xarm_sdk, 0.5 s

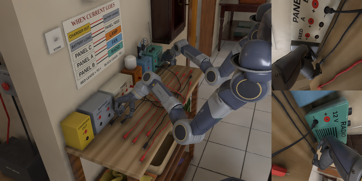R 609 -504 14, -3 -54 -84, 100 -5 0, 8, tips 18 31 106, 18 64 108, 6 44 74, -10 40 66, -22 39 59. L 605 134 26, 3 54 -84, -100 6 1, 8, tips 18 -31 106, 18 -64 108, 7 -43 74, -10 -40 66, -22 -40 59. Base. Camera 61 919 757, 43 -74 -52, -88 -46 -7
right.set_servo_cartesian([608.5, -503.9, 13.9, -179.7, 32.9, 87.5])
right.set_gripper_position(73)
right.move_thumb(17.7, 30.5, 106.3)
right.move_index(17.8, 63.9, 107.6)
right.move_middle(6.1, 43.7, 73.8)
right.move_ring(-10.0, 39.9, 66.2)
right.move_little(-21.7, 38.8, 59.4)
left.set_servo_cartesian([605.0, 134.3, 26.1, 179.6, 33.0, -93.8])
left.set_gripper_position(71)
left.move_thumb(18.1, -30.5, 106.1)
left.move_index(17.5, -63.6, 108.4)
left.move_middle(6.6, -43.5, 73.6)
left.move_ring(-9.9, -40.5, 65.9)
left.move_little(-21.6, -39.5, 59.4)
base.move(0.0, 0.0, 0.0)

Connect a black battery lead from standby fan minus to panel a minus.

right.set_servo_cartesian([598.1, -495.8, 1.7, -179.8, 33.0, 87.6])
right.set_gripper_position(71)
right.move_thumb(18.3, 31.3, 106.3)
right.move_index(17.4, 63.0, 107.7)
right.move_middle(6.5, 43.2, 73.7)
right.move_ring(-10.0, 39.9, 66.3)
right.move_little(-21.0, 39.6, 58.6)
left.set_servo_cartesian([602.9, 134.2, 2.5, 180.0, 33.0, -97.0])
left.set_gripper_position(72)
left.move_thumb(18.5, -30.3, 106.0)
left.move_index(17.9, -62.9, 108.3)
left.move_ring(-9.9, -40.3, 65.1)
left.move_little(-21.4, -39.3, 58.9)
base.move(0.2, 0.0, 0.0)
